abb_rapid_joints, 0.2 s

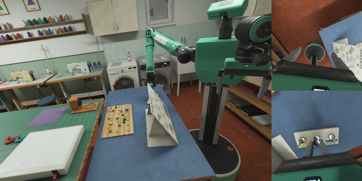R joints 42 126 -108 135 -118 31 -84, 100 -541 897, 0 -1 -100, -97 -26 0, 24. L joints 112 20 -93 83 -70 97 -117, 610 50 1253, 0 0 -100, 0 -100 0, 110. Torso joints 709. Base. Camera 1142 -34 1511, -75 -50 -44, -50 86 -12
T_ROB_R: MoveAbsJ [42.4,126.0,-107.6,135.1,-118.4,31.4,-84.5], vmax, fine, tool0;
T_ROB_R: g_MoveTo 24.5;
T_ROB_L: MoveAbsJ [112.1,20.4,-93.3,82.9,-70.0,96.9,-116.9], vmax, fine, tool0;
T_ROB_L: g_MoveTo 110.0;
Set_torso [709.1];
Set_base [0.0,0.0,0.0];

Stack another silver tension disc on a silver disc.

T_ROB_R: MoveAbsJ [44.3,123.1,-110.7,133.4,-122.4,31.2,-81.2], vmax, fine, tool0;
T_ROB_R: g_MoveTo 0.3;
